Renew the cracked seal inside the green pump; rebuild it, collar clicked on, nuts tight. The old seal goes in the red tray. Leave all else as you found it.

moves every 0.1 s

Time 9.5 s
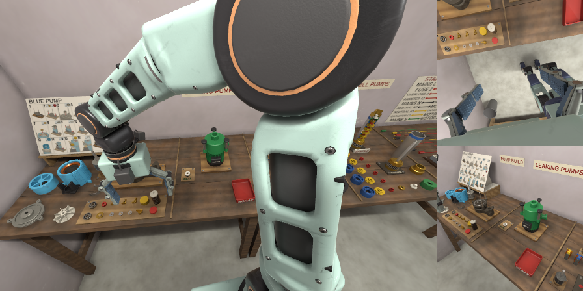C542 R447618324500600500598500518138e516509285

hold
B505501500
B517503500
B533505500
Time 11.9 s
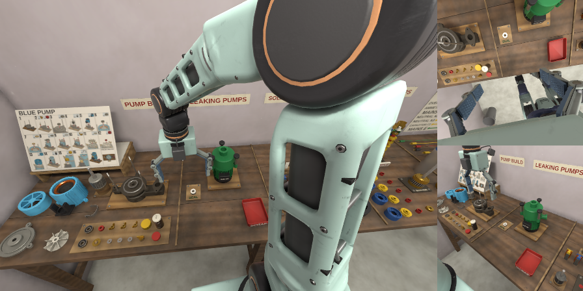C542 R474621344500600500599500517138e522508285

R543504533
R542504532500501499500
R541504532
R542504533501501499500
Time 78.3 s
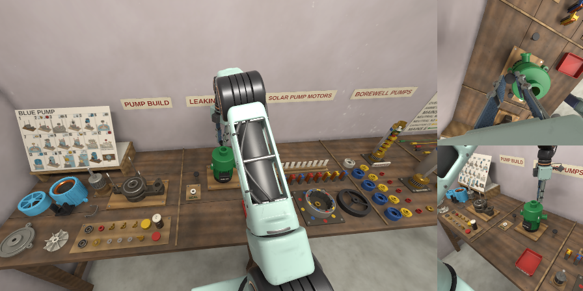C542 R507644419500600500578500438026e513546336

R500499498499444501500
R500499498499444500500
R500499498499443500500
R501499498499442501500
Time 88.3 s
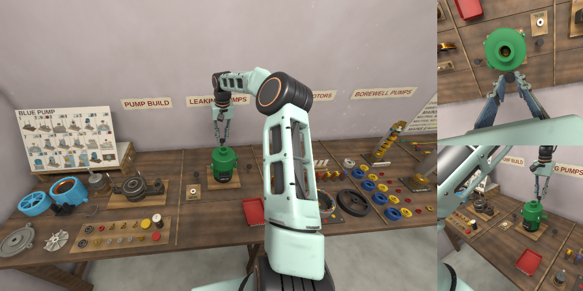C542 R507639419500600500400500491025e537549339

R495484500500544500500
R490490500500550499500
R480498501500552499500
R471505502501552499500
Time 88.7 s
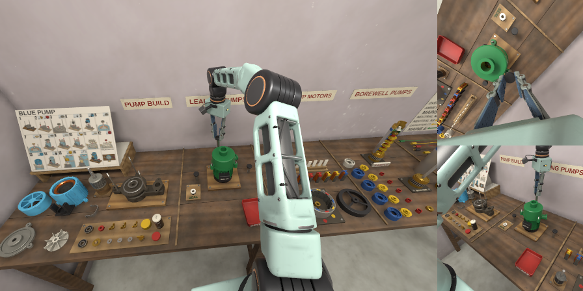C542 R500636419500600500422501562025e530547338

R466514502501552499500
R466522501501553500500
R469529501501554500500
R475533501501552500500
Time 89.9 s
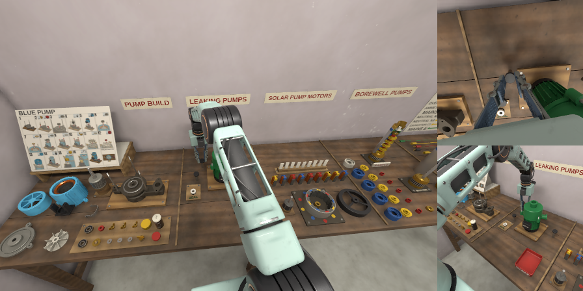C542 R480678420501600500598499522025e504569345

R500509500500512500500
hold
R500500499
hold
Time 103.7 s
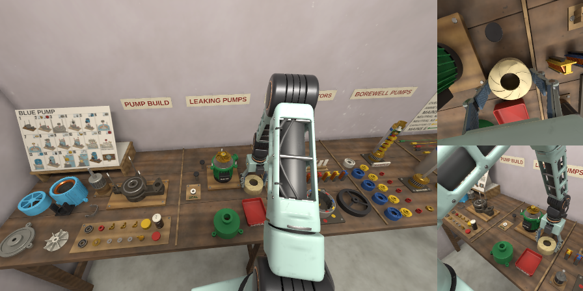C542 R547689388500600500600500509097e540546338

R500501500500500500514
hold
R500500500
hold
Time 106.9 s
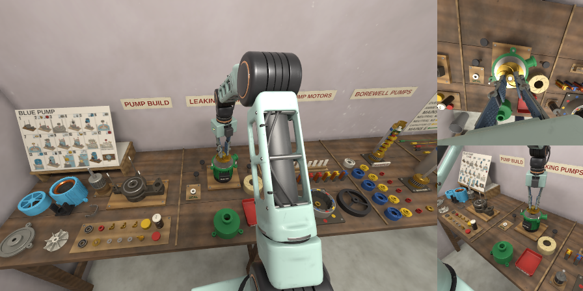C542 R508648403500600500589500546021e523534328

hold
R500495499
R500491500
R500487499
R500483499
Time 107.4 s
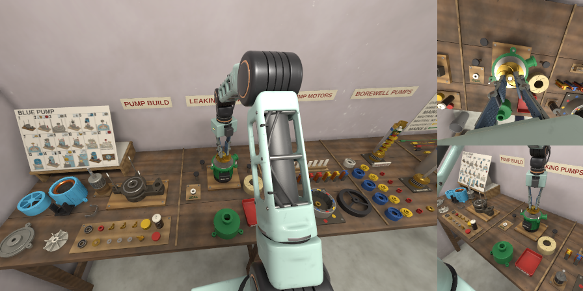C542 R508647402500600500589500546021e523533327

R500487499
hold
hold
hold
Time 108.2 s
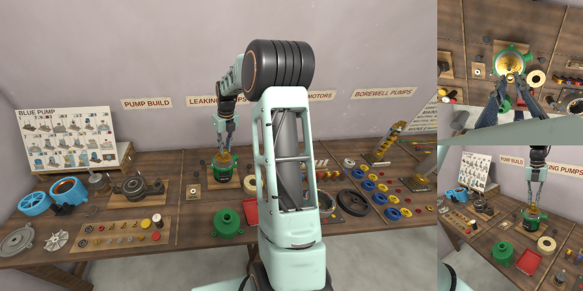C542 R510640398500600500589500546021e525528322

R516516463
R517526462
R515535465
R513540469
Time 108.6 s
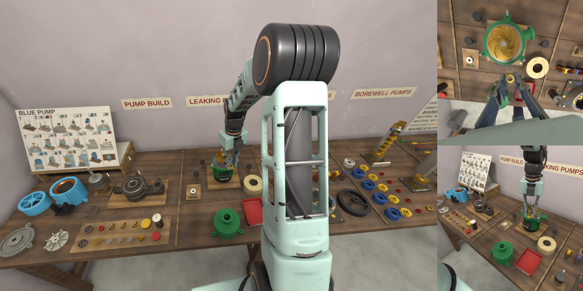C542 R517651382500600500589500546021e527523317

R510543474
R509544479
R507548483
R505548488
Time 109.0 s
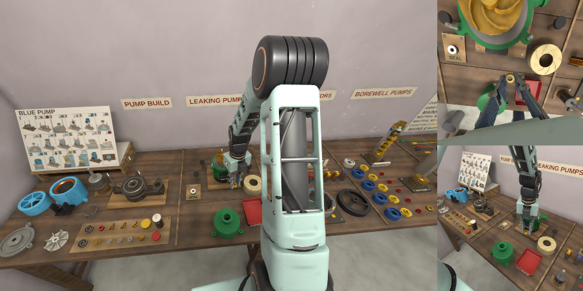C542 R521671373500600500589500546021e528528323

R503548492
R502543496
R501532498
R500521499
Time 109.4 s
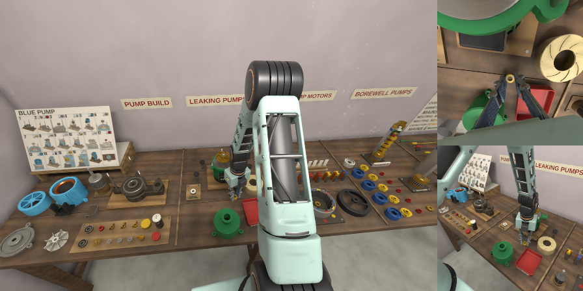C542 R522688370500600499589500546021e527540333

R500510500
hold
hold
R500501500500500500516
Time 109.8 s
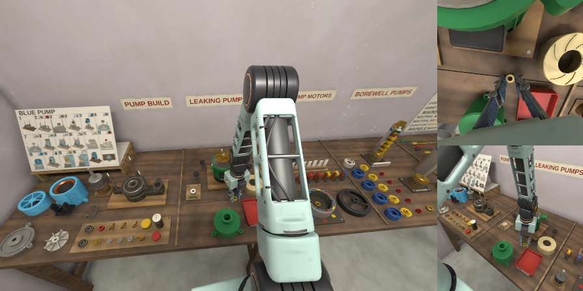C542 R522692370500600500589500546021e527541335

hold
hold
hold
hold
hold
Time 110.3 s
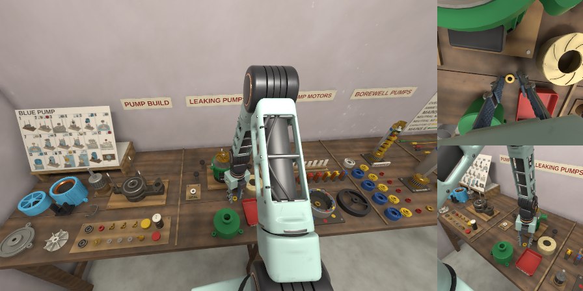C542 R522692370500600500589500546037e527541335

R499486500500502500500
R499470500500504500540
R498457503500506500540
R497451507500507500540
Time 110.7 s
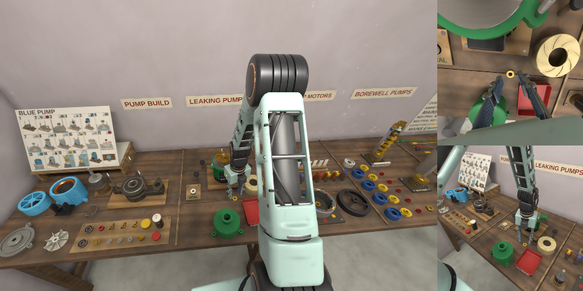C542 R522683370500600500591500542040e527533328

R495450513499507500540
R492451519499507500532
R490455524500507500500
R488458529500508500500
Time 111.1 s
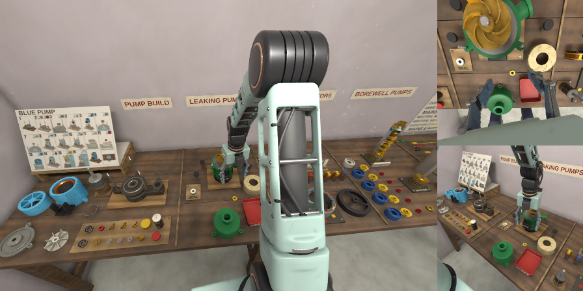C542 R519661377500600500595500532090e526524318

R486462534499508500500
R484467538499507500500
R483477539500507500500
R484487537501507500500
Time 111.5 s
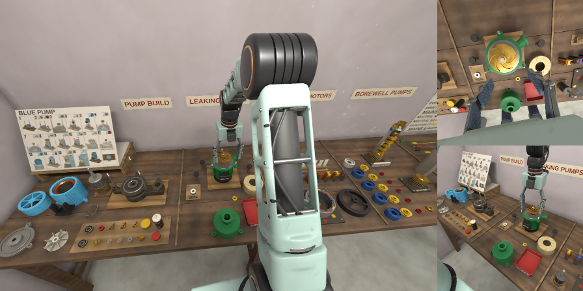C542 R512644394500600500598500520089e522527321

R488502529501507500500
R492515519500507500500
R496522509500505500500
R499522503501503500500
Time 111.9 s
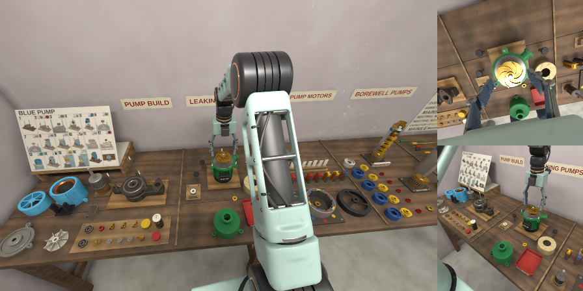C542 R508649403500600499599500510089e519534328

R500513500
hold
R500500500
R500500500500500500474
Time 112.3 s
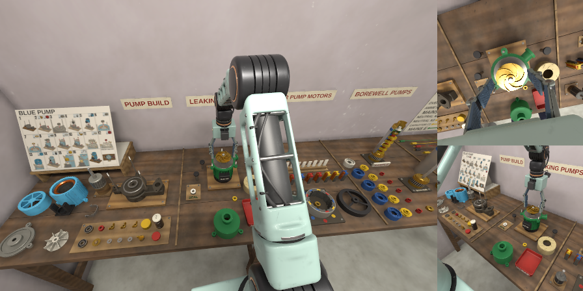C542 R508652403500600500600500509089e519535329

hold
hold
hold
hold
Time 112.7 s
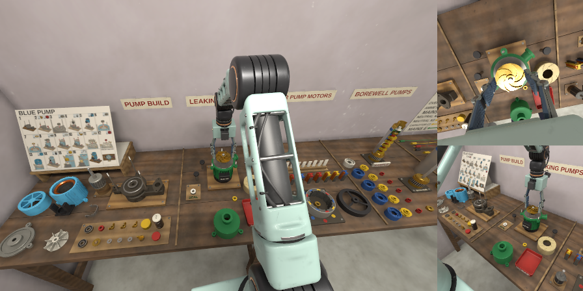C542 R508652403500600500600500509074e519535329

hold
hold
hold
R500489500
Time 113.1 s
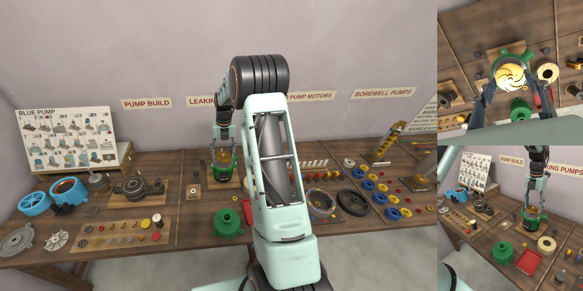C542 R508652403500600500600500509074e519535329

R499478499
R498476493
R496482485
R493488472
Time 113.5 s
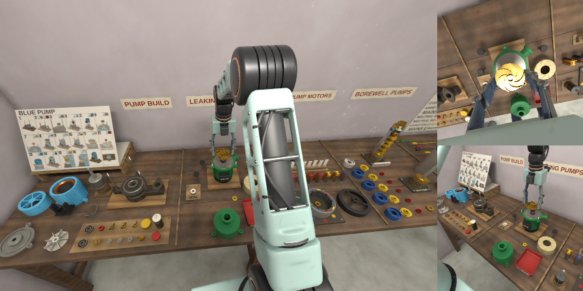C542 R507643400500600500600500509074e519530324

R490494461
R489506454
R490518455
R492530462
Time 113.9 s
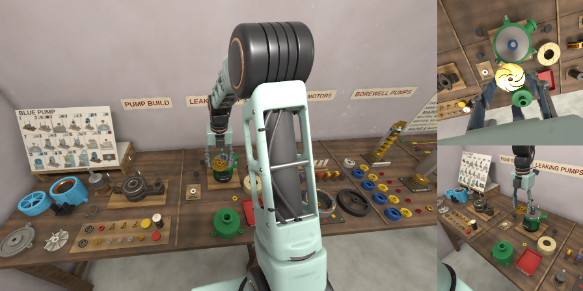C542 R502646382500600501600500509074e518522314

R493538469
R495545476
R496547483
R498549488
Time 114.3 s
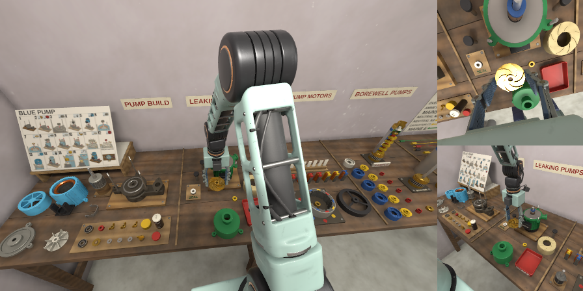C542 R500662371500600500600500509074e514526318

R498549493
R499547496
R500543498
R500533499
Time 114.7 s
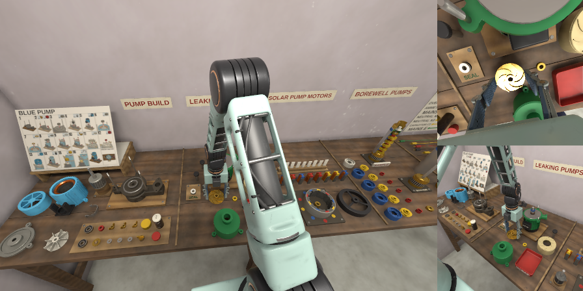C542 R499687368500600500600500509074e510538330

R500520500
R500509500
R500502500
hold
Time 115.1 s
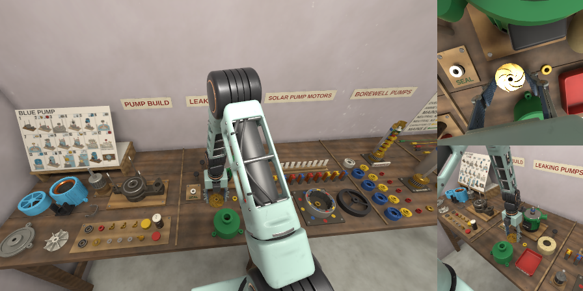C542 R499692368501600500600499509074e509542333

hold
R500500500500500501515
hold
hold
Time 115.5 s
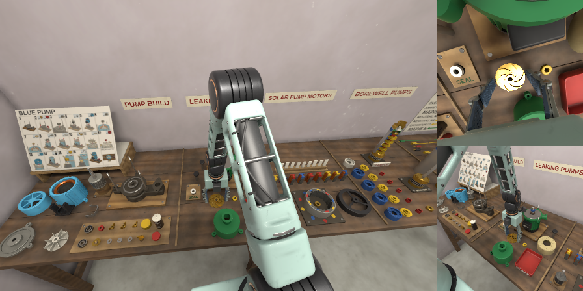C542 R499692368500600500600500509088e510542333

hold
hold
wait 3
R500486500
R500472501
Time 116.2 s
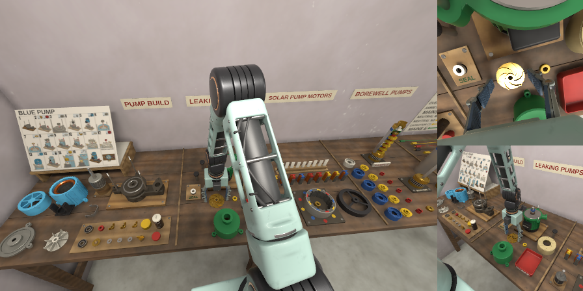C542 R499688368500600500600500509089e510540331

R501460503500497500500
R502454505499494500460
R502452509499493500460
R503452513500493500460
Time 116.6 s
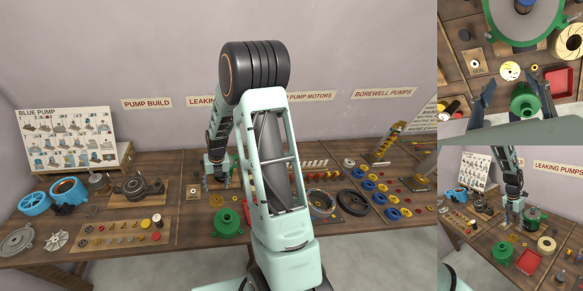C542 R500670371499600500599501516077e515529322

R505454518500493499464
R506456524499493499500
R507462530499493500500
R509466536500493500500
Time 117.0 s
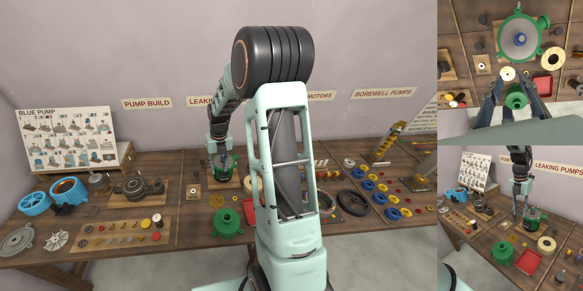C542 R503651381500600500596500527041e519523316

R510474541500492500500
R510483543500492500500
R509493540500493500500
R507502531500493500500
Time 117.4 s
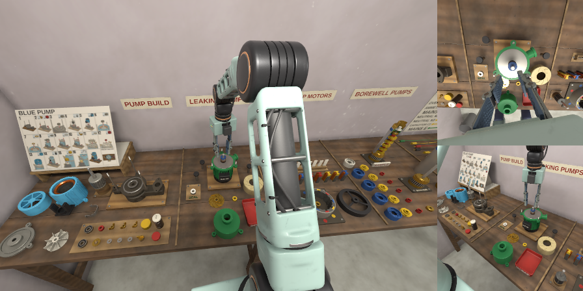C542 R507642398500600499593500538041e522529323

R504512518501493500500
R502519507501493500500
R500522502
R499520501
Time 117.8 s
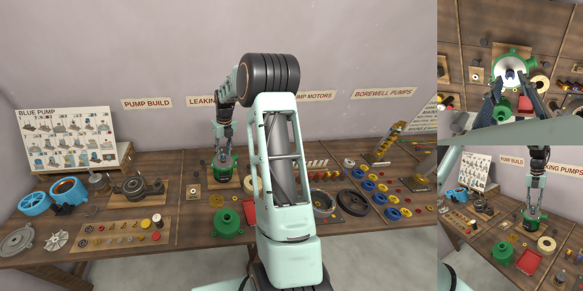C542 R508649403500600500589500546041e523535329

R499513500
hold
R500500499500499500500
R500500499500499500473
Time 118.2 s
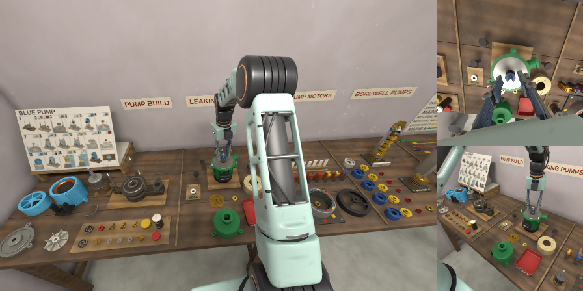C542 R508653403500600500588500547041e523536330

R500500500
hold
hold
hold
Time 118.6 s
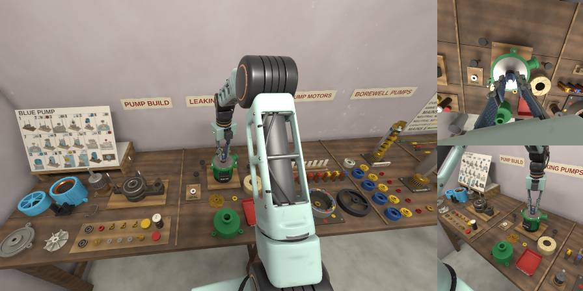C542 R508653403500600500588500547025e523536330

hold
hold
hold
R500487500
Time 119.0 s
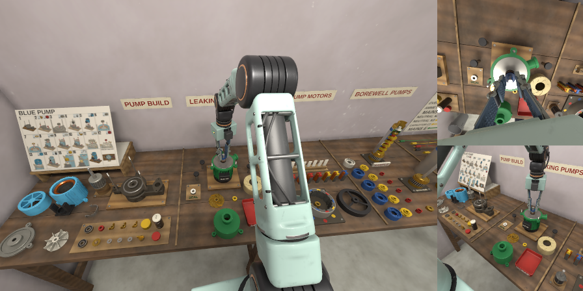C542 R508652403500600500588500547025e523536330

R500476500
R502475501
R505482504
R515490510
